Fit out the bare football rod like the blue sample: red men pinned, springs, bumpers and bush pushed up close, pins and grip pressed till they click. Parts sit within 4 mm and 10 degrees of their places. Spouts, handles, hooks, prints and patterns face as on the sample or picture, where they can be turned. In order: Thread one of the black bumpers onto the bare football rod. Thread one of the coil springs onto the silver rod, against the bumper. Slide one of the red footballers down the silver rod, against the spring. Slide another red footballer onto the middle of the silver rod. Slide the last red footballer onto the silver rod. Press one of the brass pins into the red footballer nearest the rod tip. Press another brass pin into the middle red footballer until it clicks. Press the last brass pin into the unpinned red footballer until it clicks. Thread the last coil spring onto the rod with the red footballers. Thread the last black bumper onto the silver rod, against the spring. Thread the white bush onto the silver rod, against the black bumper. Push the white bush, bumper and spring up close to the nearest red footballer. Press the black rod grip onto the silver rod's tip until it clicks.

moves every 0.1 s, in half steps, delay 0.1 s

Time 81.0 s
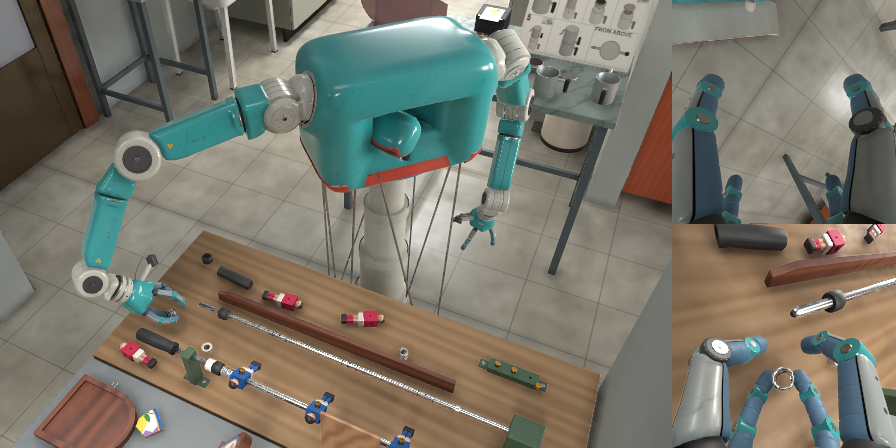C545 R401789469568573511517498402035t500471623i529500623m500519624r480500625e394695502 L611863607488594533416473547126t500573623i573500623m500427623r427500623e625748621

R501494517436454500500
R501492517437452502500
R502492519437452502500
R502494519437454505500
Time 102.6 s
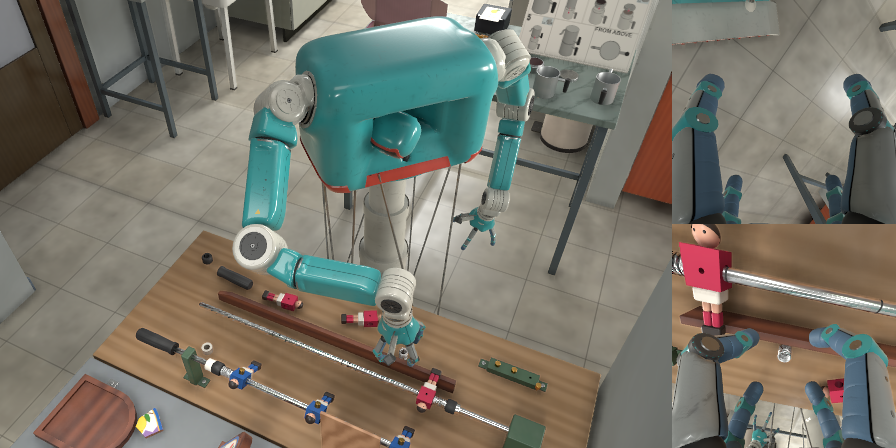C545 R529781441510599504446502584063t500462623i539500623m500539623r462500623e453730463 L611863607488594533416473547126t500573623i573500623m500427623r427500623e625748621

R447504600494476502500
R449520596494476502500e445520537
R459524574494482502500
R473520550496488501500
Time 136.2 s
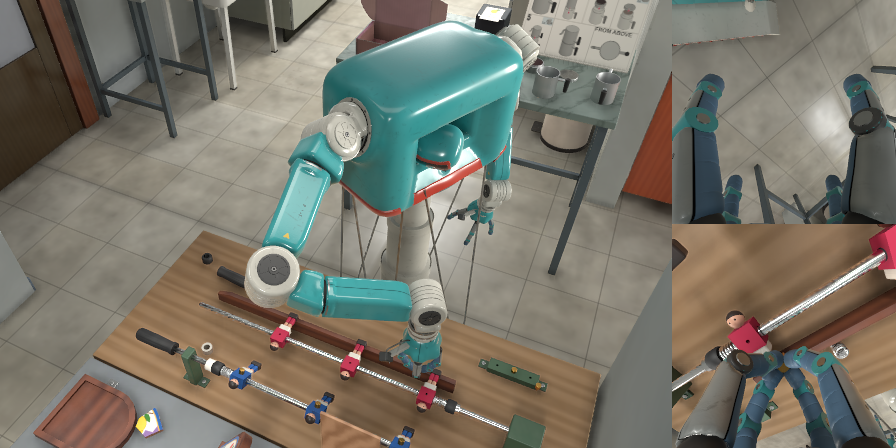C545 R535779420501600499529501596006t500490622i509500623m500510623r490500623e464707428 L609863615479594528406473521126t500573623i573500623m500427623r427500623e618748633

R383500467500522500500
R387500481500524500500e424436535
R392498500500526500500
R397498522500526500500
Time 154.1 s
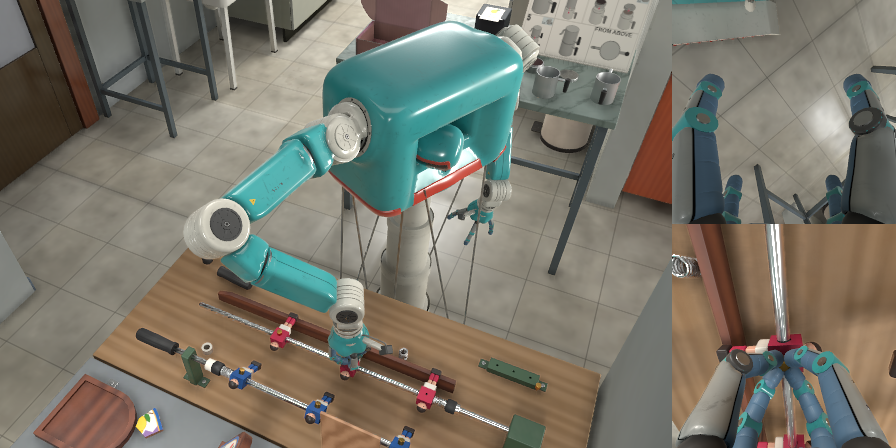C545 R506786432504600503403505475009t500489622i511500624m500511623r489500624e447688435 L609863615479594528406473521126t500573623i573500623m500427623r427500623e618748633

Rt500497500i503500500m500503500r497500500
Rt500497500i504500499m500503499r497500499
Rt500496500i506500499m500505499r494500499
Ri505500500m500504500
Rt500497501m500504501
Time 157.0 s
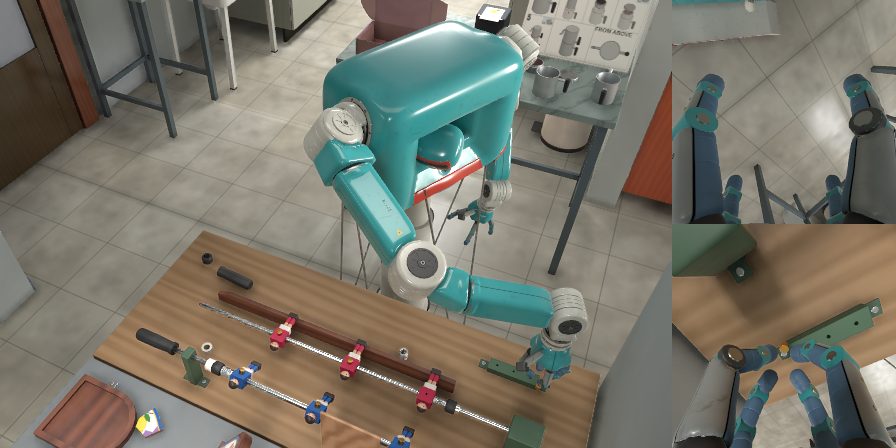C545 R606784422501600500518500598021t500483623i517500623m500517623r482500623e536715435 L609863615479594528406473521126t500573623i573500623m500427623r427500623e618748633

R507522506
R510534509
R510542509499500498500
R507540506
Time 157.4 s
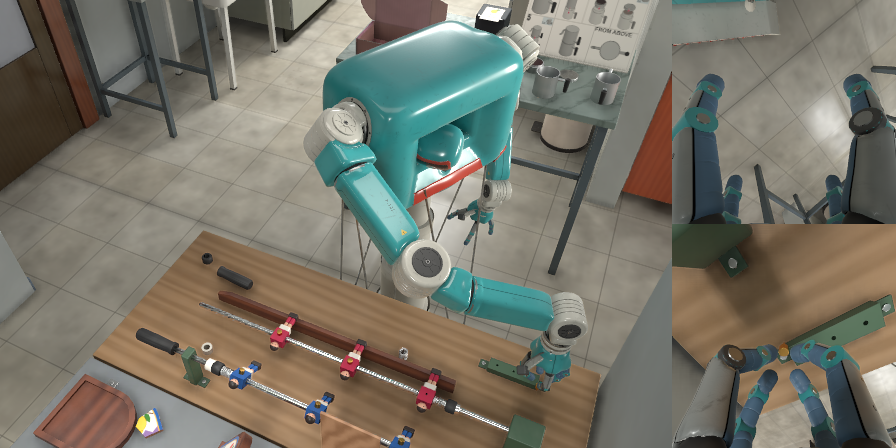C545 R608792423501600500518500598021t500483623i517500623m500517623r482500623e539718439 L609863615479594528406473521126t500573623i573500623m500427623r427500623e618748633

R503532503
R500520500
R500512500
hold
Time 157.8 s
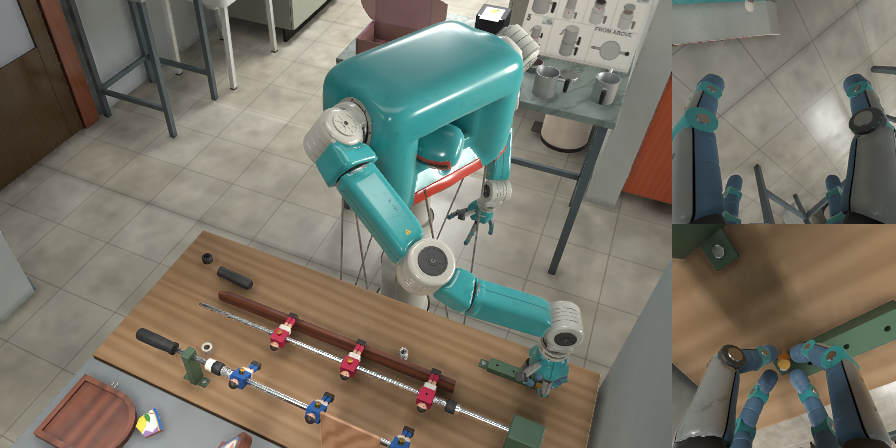C545 R608797423501600500518500598021t500483623i517500623m500517623r482500623e541721442 L609863615479594528406473521126t500573623i573500623m500427623r427500623e618748633

R499500503
hold
hold
Rt500504500i496500500m500497500r503500500
Rt500505500m500496500r504500500
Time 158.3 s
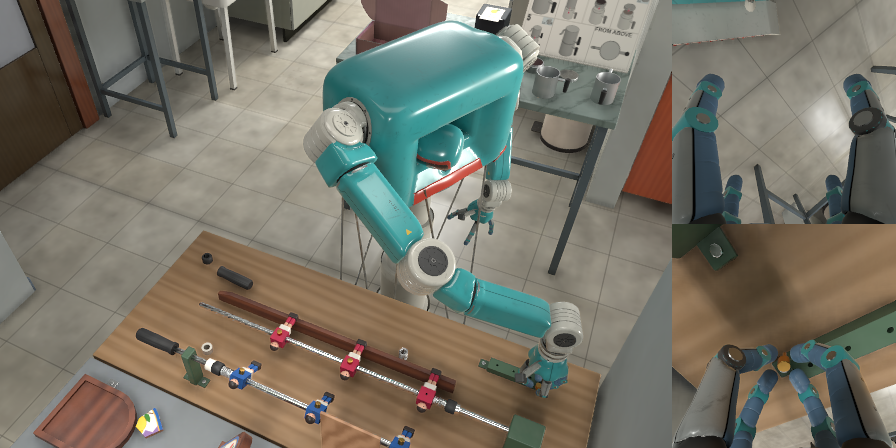C545 R608797423501600500518500598019t500483623i517500623m500516623r483500623e541721442 L609863615479594528406473521126t500573623i573500623m500427623r427500623e618748633

Rt500505500i495500500
Rt500505500i495500500m500496500r504500500
Rt500505500i495500500m500496500r504500500
Rt500505500i495500500m500496501r504500501
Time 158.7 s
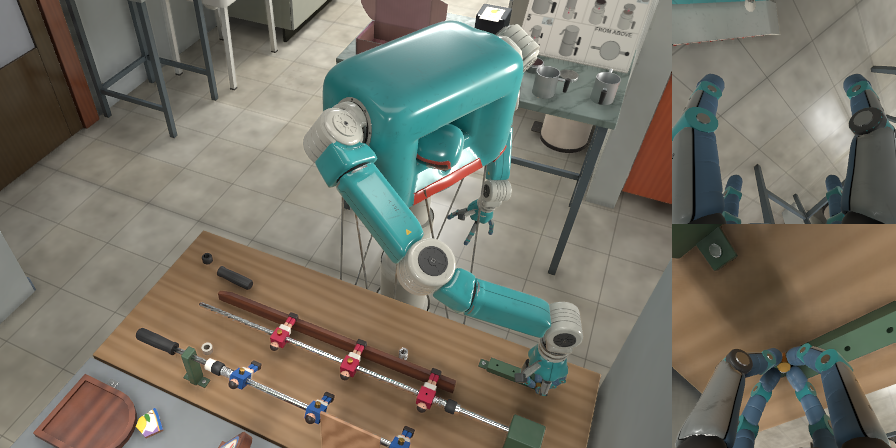C545 R608797423501600500518500598009t500489624i511500624m500512623r488500623e541721442 L609863615479594528406473521126t500573623i573500623m500427623r427500623e618748633

R500498500t500500499m500501500r504500500
Rt500501499i498500499m500499500r501500500
Rt500508496i491500495m500492495r508500495
Rt500513493i484500490m500484491r515500491
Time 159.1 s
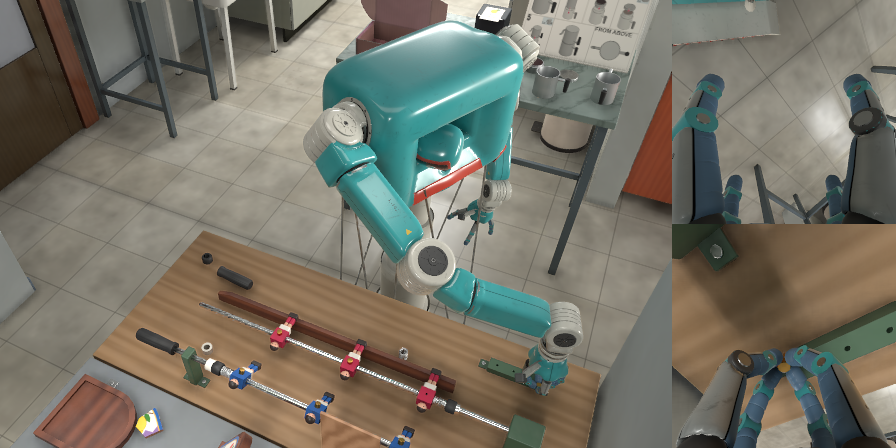C545 R608797423501600500518500598009t500490624i510500624m500512623r488500623e541721442 L609863615479594528406473521126t500573623i573500623m500427623r427500623e618748633

Rt500516491i480500487m500479487r519500487
Rm500480488r518500488
Rt500514492
Rr518500489
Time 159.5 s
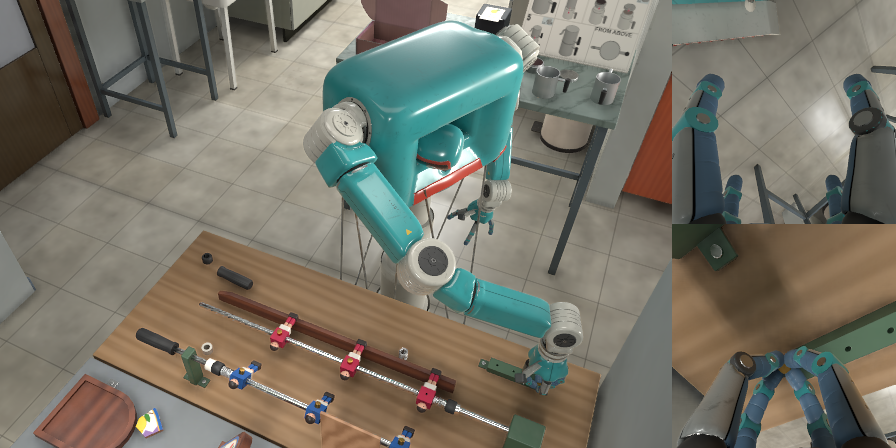C545 R608797423501600500518500598006t500491623i509500623m500511623r490500622e541721442 L609863615479594528406473521126t500573623i573500623m500427623r427500623e618748633

hold
R500496500
R498482501
R494466500500496500500
R467458494500480500500
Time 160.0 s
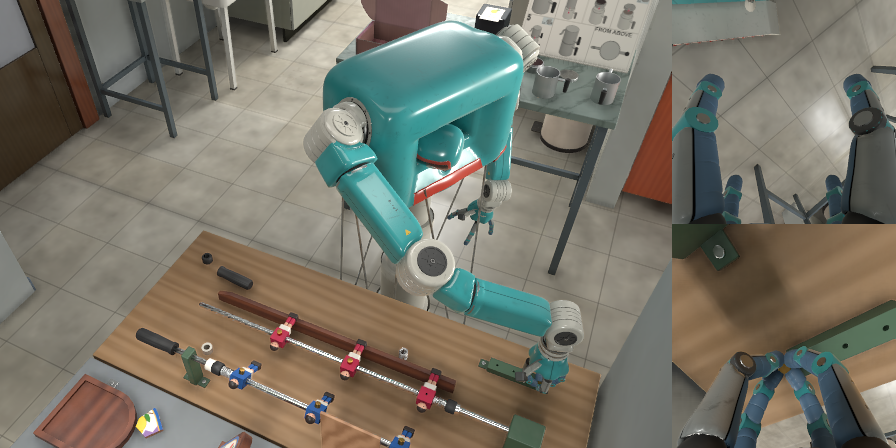C545 R608793423501600499517500599006t500491623i509500623m500511623r490500622e539719440 L609863615479594528406473521126t500573623i573500623m500427623r427500623e618748633

R435456489500462500500
R408458485500448500500
R396462484503438501500
R390464484503434501500
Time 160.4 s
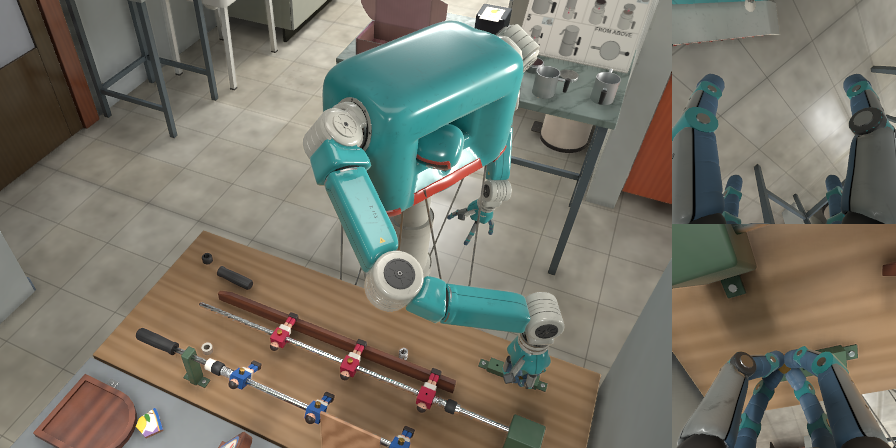C545 R587784420502600500474501597006t500492623i509500623m500511623r490500622e519716427 L609863615479594528406473521126t500573623i573500623m500427623r427500623e618748633

R390464484500434500500
R388466485500432500500
R390470484500432500500
R392484483500434500500
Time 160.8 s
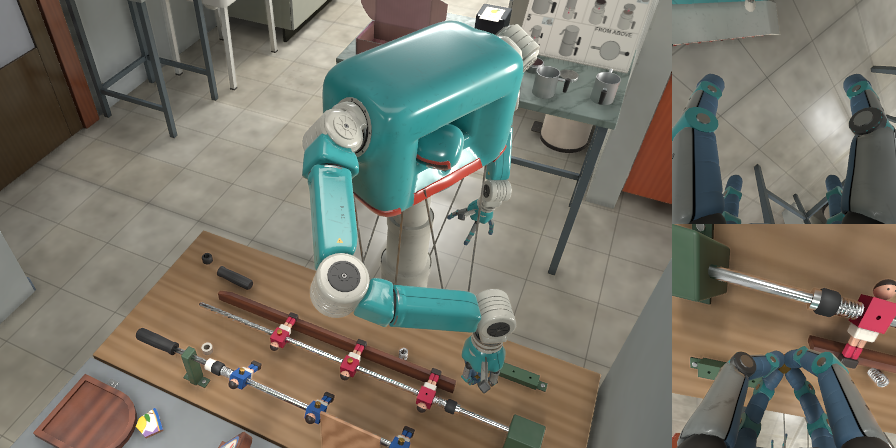C545 R566778416502600499435502576006t500492623i509500623m500511623r490500622e494708421 L609863615479594528406473521126t500573623i573500623m500427623r427500623e618748633

R394500484501436502500
R415510487501448502500
R442510491502464499500
R473506496502482499500
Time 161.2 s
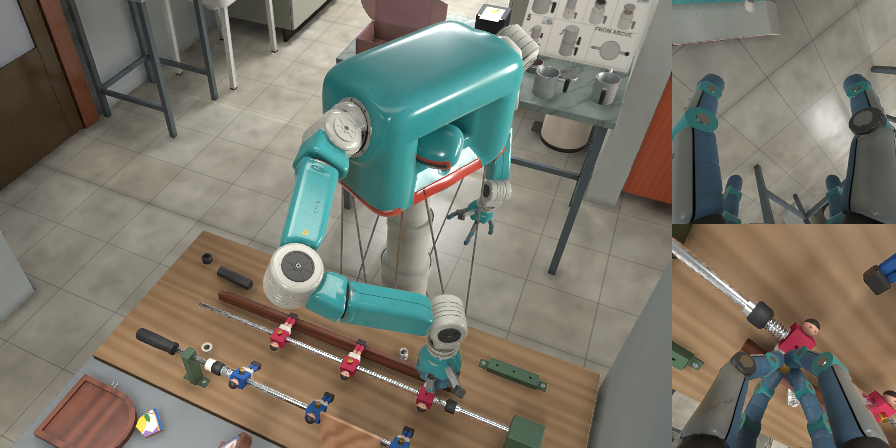C545 R547779413502600500411502545006t500492623i509500623m500511623r490500622e478703422 L609863615479594528406473521126t500573623i573500623m500427623r427500623e618748633

R493500499
hold
Rt500513492i481501488r518501489
Ri481501488r518501489
Ri481501488r518501489
R500500500i481501488r518501489
R500502500i481501488r518501489
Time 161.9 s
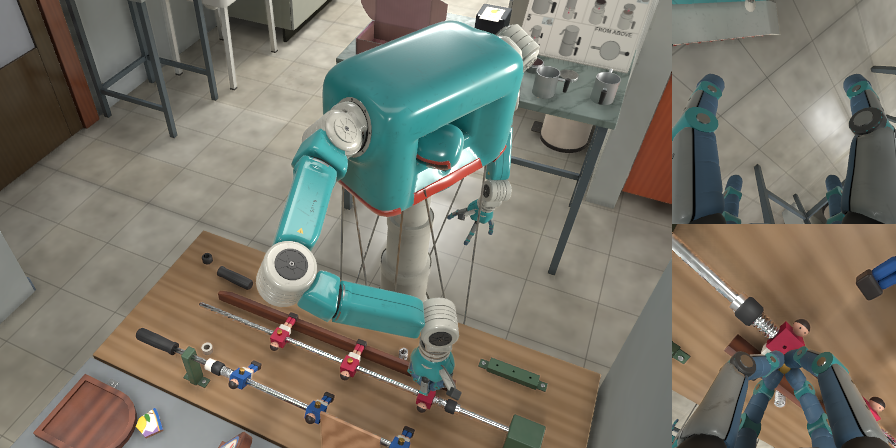C545 R546779413502600500410502543006t500491623i509500623m500511623r490500622e477703422 L609863615479594528406473521126t500573623i573500623m500427623r427500623e618748633

R498506501i481502488m500480487r518502489
R498512501498498501500i481502488r518502489
R500514500i481502488r518502489
R500512500500500500500i481502488m500480488r518502489
